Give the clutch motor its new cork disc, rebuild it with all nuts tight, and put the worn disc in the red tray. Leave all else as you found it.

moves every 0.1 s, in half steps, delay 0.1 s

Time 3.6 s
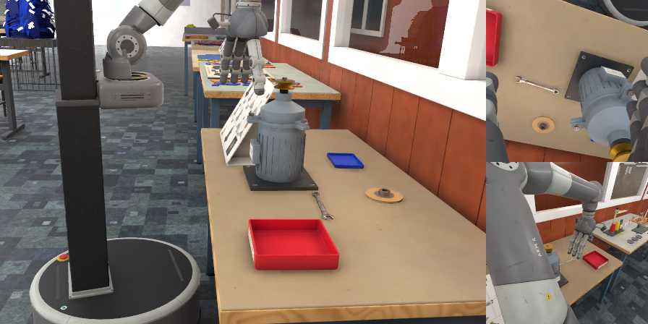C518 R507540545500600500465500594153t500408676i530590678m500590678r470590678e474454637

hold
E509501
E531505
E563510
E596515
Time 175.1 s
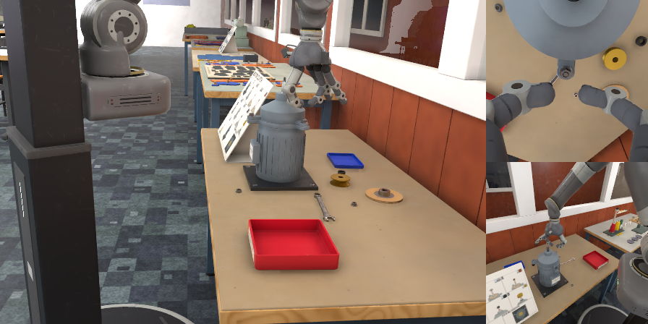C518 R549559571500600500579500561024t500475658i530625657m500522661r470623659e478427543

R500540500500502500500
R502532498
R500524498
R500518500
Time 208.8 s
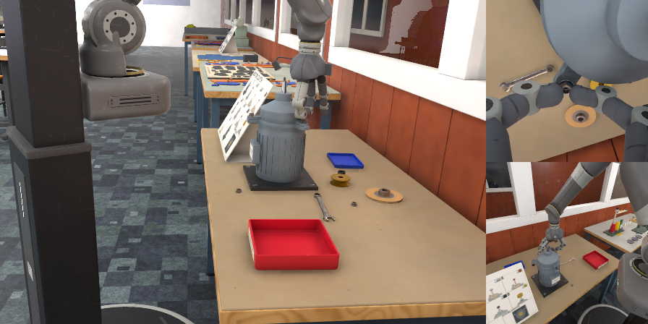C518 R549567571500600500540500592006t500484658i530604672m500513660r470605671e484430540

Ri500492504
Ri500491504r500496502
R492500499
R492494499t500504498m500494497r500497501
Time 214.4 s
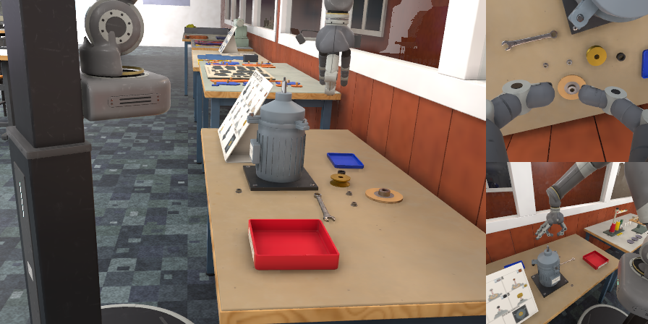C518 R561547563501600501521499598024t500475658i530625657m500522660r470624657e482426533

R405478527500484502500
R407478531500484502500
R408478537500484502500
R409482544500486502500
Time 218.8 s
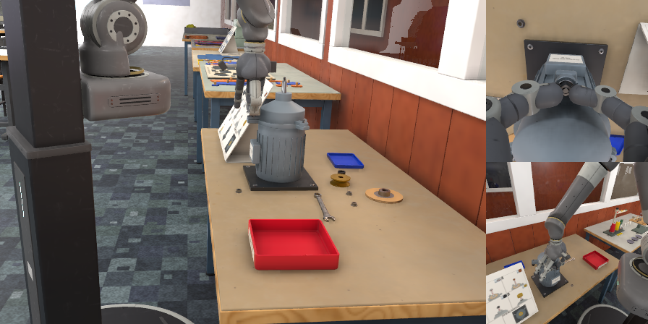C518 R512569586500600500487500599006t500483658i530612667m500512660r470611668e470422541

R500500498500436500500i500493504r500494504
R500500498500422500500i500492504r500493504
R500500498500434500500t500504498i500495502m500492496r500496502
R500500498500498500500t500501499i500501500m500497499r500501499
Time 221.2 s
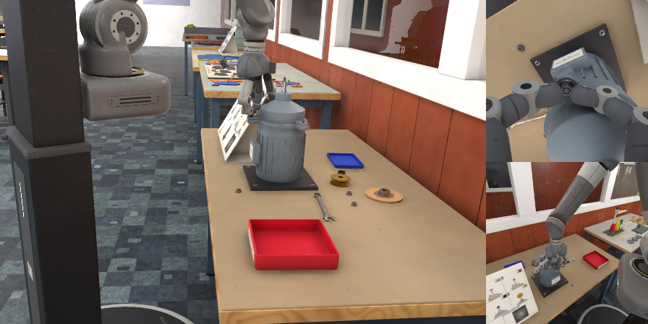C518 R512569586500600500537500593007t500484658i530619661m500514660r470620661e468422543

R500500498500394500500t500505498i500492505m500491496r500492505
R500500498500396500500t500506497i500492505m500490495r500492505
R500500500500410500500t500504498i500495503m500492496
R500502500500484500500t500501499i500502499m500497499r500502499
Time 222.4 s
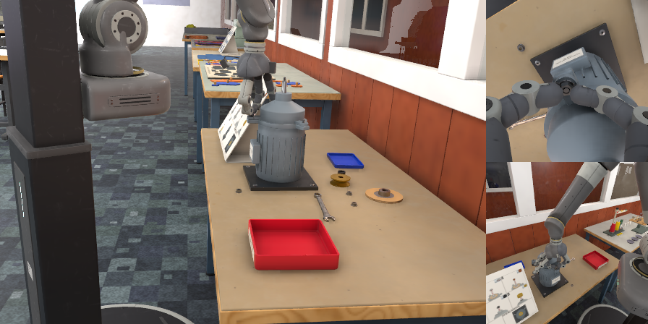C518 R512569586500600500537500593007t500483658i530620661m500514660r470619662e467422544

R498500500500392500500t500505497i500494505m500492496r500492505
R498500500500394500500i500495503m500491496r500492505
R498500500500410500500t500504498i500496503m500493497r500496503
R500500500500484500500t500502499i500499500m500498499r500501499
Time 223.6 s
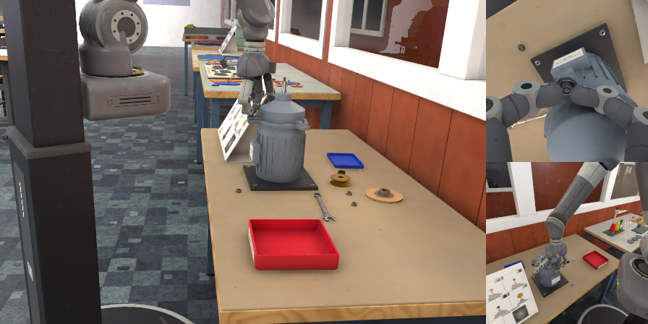C518 R512569586500600500537500593007t500484658i530620661m500514660r470617664e467422544

R500500500500394500500t500505497i500492505m500492496r500499500
R500500500500394500500i500492505m500491496r500498501
R500500500500410500500t500504498i500495503m500493497
R500500500500484500500t500501499i500502499m500498499
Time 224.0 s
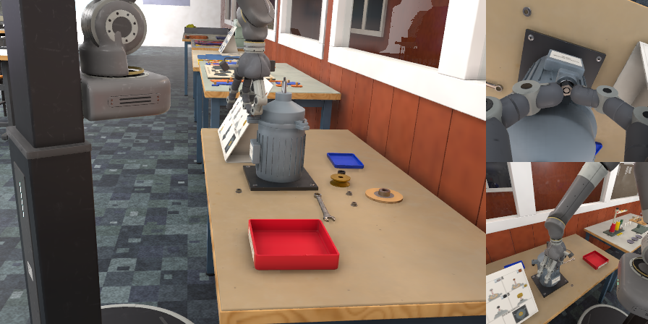C518 R512569586500600500454500589007t500484658i530608669m500514660r470608670e471422539

R500502500500562500500t500499500i500506497m500501500r500506496
R500502500500598500500r500506496
R500500500500608500500t500501500i500515489m500499500r500518486
R500500500500608500500t500503499i500509492m500495498r500513489
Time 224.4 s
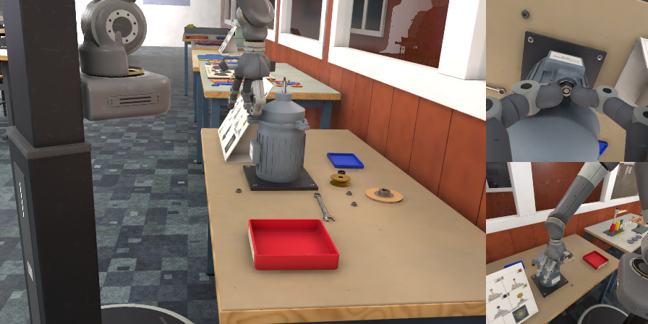C518 R512569586500600500469500595007t500484658i530611668m500514660r470608670e470422541

R502500500500592500500t500504498i500505496m500494497r500507494
R502500500500516500500i500499501r500499501
R500500500500434500500t500504498i500498501m500494497r500492506
R500500500500398500500t500505497i500497502m500493497
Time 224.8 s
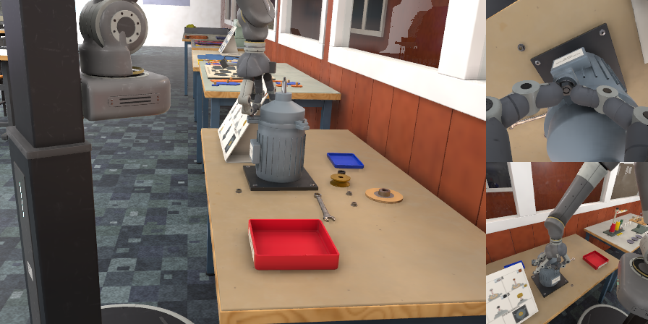C518 R512569586500600500537500593007t500484658i530618663m500514660r470621660e468422544

R500500500500394500500i500496503r500493505
R500500498500394500500t500506497i500492505m500492496r500492505
R500500498500410502500t500504498i500494504m500493497r500494504
R500500500500484502500t500501499i500500499m500498499r500499500
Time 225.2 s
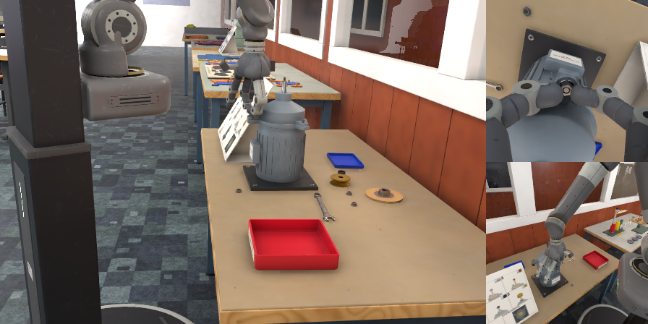C518 R512569586500600500454500589007t500484658i530614666m500514660r470612667e471422539

R500502500500564500500t500499500i500506496m500501500r500505497
R500500500500600498500
R500500500500606500500t500501500i500512491m500499500r500514489
R500500500500602500500t500503498i500506495m500495498r500508493
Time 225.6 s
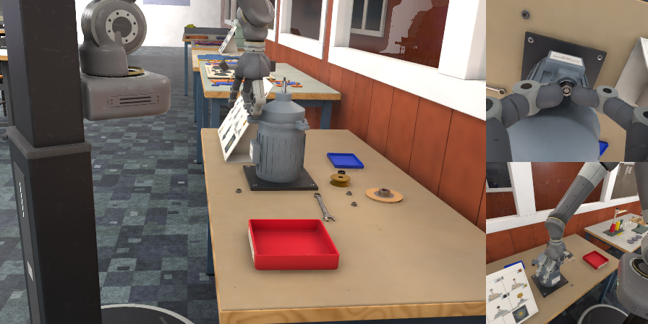C518 R512569586500600500479500598008t500484658i530615664m500514660r470613666e470422541

R500500500500590500500t500504498i500499500r500501499
R500500500500554500500m500494497r500494505
Rt500504498i500492506m500493497r500494505
Rt500505498i500493505r500492506
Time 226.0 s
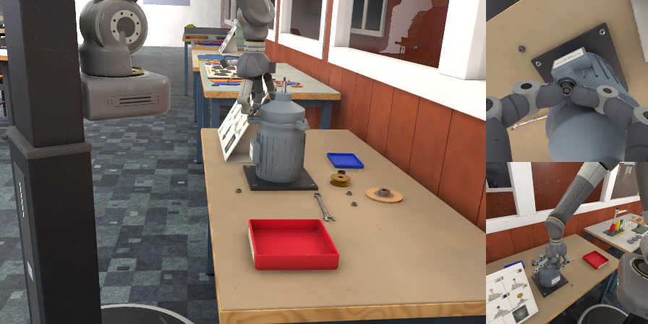C518 R512569586500600500539500592007t500484658i530619662m500514660r470619661e467422544

Rt500505497i500492505m500492496r500492505
R500500500500494500500i500492505m500491496r500492505
R500500500500460500500i500492505r500492505
R500500500500424500500i500493504r500492505
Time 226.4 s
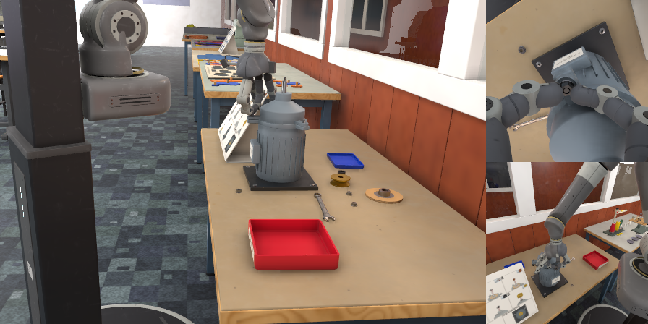C518 R512569586500600500540500592007t500484658i530609668m500514660r470610668e467422544

R500500498500404500500i500492504m500492496r500492505
R500500498500396500500i500492504r500492504
R500500498500396500500e513502485
R500500500500412500500t500504498i500497502m500494497r500497501
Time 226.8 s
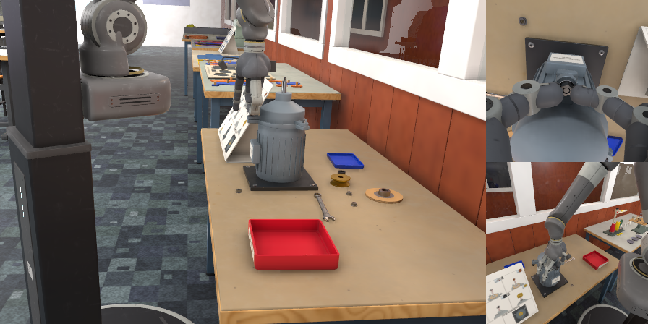C518 R512569586500600500483500598007t500484658i530601672m500514660r470602673e470422540

R500500500500484500500t500501499i500502499m500498499r500502499
R500502500500562500500t500499500i500504498m500501500r500504498
R502502500500598500500t500498500
R502500500500606500500t500501500i500525483m500499500r500525483
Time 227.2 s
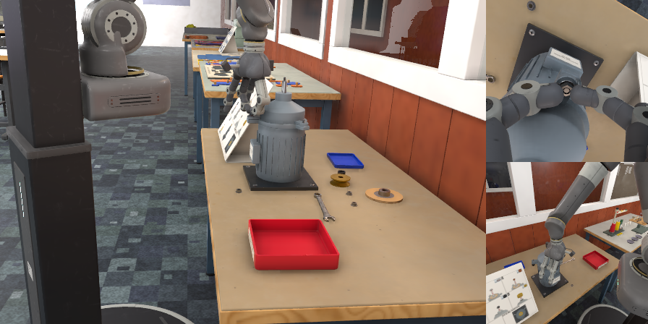C518 R512569586500600500451500587006t500484658i530598674m500514660r470599674e471422540

R500500500500608500500t500503499i500522486m500495498r500521486
R500500500500594500500t500504498i500512493m500494497r500512492
R500500500500516500500i500496503r500496503
R500500500500434500500t500504498i500493505m500494497r500492506
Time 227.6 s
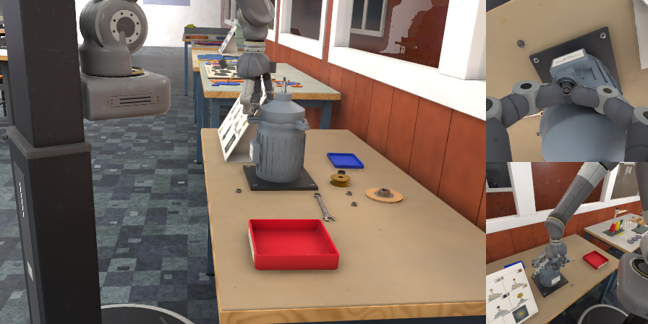C518 R512569586500600500536500593007t500484658i530621660m500514660r470619661e467422544

R498500500500398500500t500505498i500493505m500493497r500492506
R498500500500394500500t500505497i500492505r500492505
R498500500500396502500i500492505m500492496r500492505
R500500500500410502500t500504498i500495503m500494497r500495503
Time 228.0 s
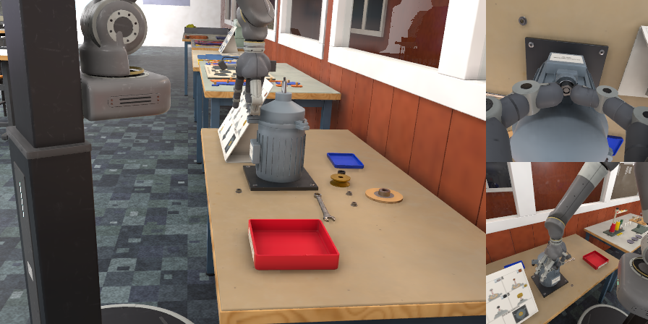C518 R512569586500600500473501596007t500484658i530612667m500514660r470610668e470422541

R500500500500484500500t500501499i500502499m500498499r500502499
R500500500500562500500t500499500i500506496m500501500r500505497
R500500500500598500500i500505497
R502500500500608500500t500501500i500515488m500499500r500516488
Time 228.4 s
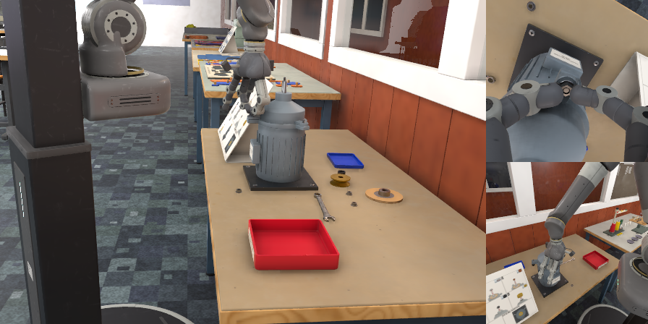C518 R512569586500600500459500591006t500484658i530609669m500513660r470609669e471422540

R502500500500608500500t500503498i500511492m500496498r500512491
R500500500500592498500t500504498i500503498m500494497r500504497
R500500500500516498500i500493506m500494497r500495504
R500500500500434500500t500505498i500492506m500493497r500492506
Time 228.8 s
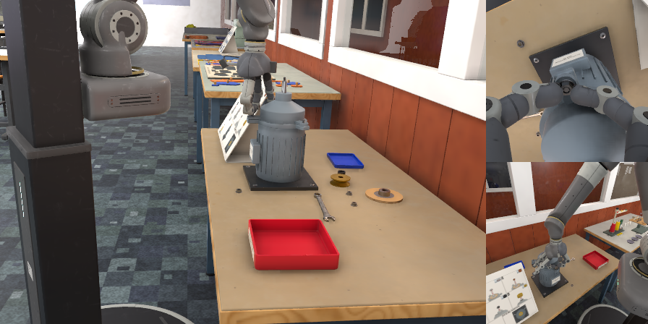C518 R512569586500600500536500593007t500484658i530622660m500514660r470621661e467422544

R500500498500398502500i500492506r500492506
R500500498500394500500t500505497i500493505m500492496r500492505
R500500500500396500500i500492505r500492505
R500500500500410500500t500504498i500495503m500494497r500495503
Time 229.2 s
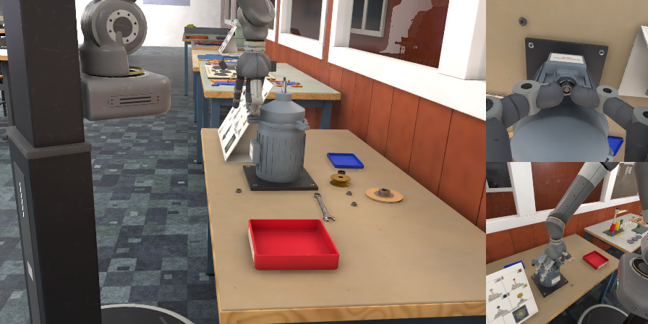C518 R512569586500600500483500599007t500484658i530613667m500514660r470613667e470422540

R500500500500484500500t500501499i500501499m500498499r500502499
R500500500500562500500t500499500i500506496m500501500r500505497
R500500500500598500500
R500500500500606500500t500501500i500515488m500499500r500515488
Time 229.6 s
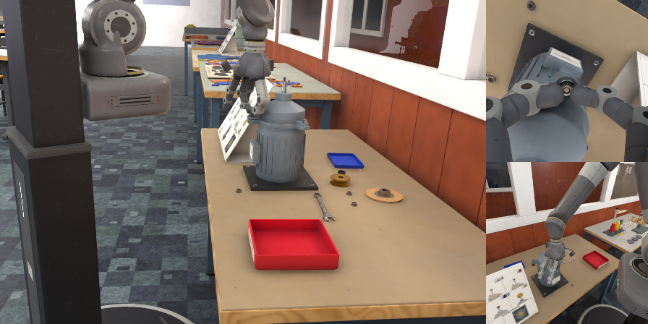C518 R512569586500600500459500591006t500484658i530609669m500514660r470610669e471422539

R500500500500608500500t500503498i500511492m500496498r500511492e480498524
R502500500500594500500t500504498i500503498m500494497r500503497
R500500500500516500500i500492506r500493505
R500500500500434500500i500493506m500493497
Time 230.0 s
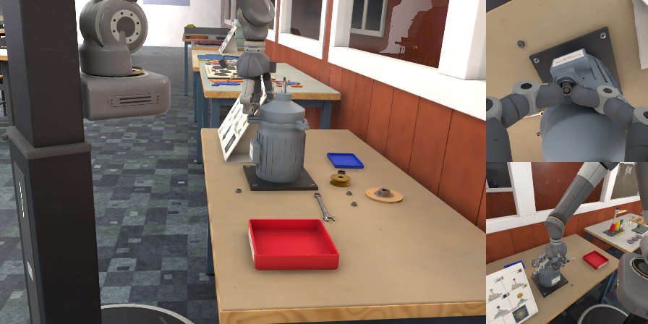C518 R512569586500600500536500593007t500484658i530622660m500514660r470621660e467422544

R500500500500398500500t500505498i500496503r500492505
R498500500500392500500t500505497i500499500m500492496r500492505
R498500500500394500500i500498501r500492505
R498500500500410500500t500504498m500494497r500495503
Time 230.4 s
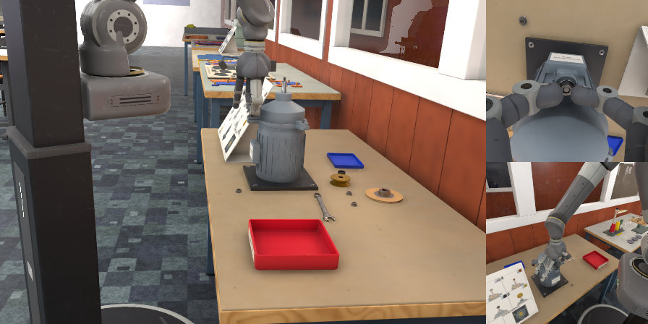C518 R512568586500600500483500599007t500484658i530611668m500514660r470612667e470422541

R500500500500484500500t500501499i500504498m500498499r500501499
R500500500500564502500t500499500i500506496m500501500r500505497
R500500500500600500500
R502500500500606500500t500501500i500516487m500499500r500517488
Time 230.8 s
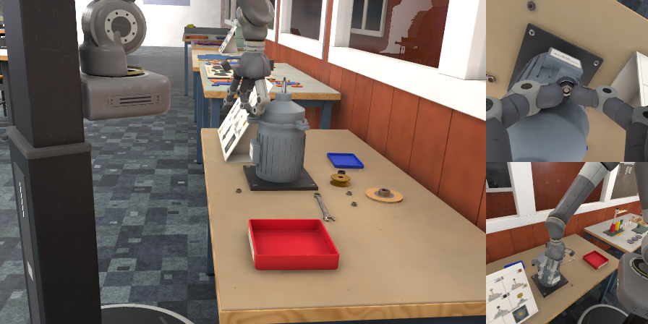C518 R512568586500600500451500587007t500484658i530607671m500514660r470607669e471422540

R500500500500606500500t500503498i500512491m500496498r500512492
R500500500500592500500t500504498i500506495m500494498r500503498
R500500500500516500500i500495504m500494497r500494505
R500500498500434500500t500505498i500492506m500493497r500492506
